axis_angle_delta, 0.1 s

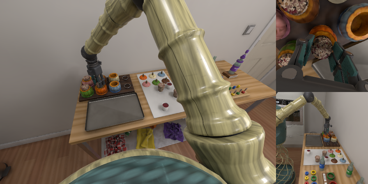R 790 87 110, 0 1 -100, -73 -68 0, 47. Base. Head -16 45. Camera 129 -23 620, 67 -20 -71, -28 -96 0

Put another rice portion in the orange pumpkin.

position: -0.1 0.0 -0.9; rotation: 0.36 -0.91 -0.21 0.2; gripper: 4.6
base: 0.0 0.0 0.0
